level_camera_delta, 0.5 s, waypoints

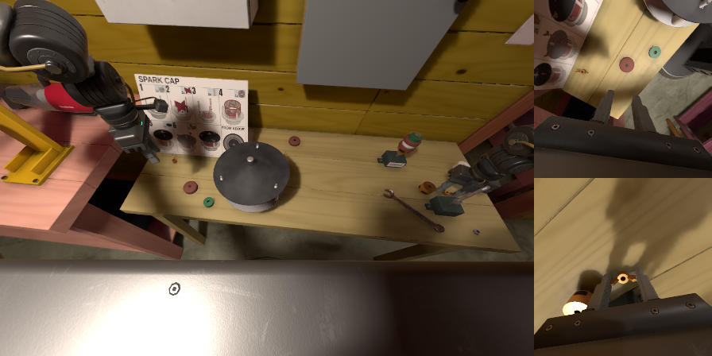R 687 604 310, 0 100 0, 89 0 -45, 41. L -328 406 333, 0 100 0, 27 0 -96, 32. Base. Camera 618, 0 85 53, 100 0 0

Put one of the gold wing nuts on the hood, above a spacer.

R492420499500500500490 L499501500500500500500 B500500500
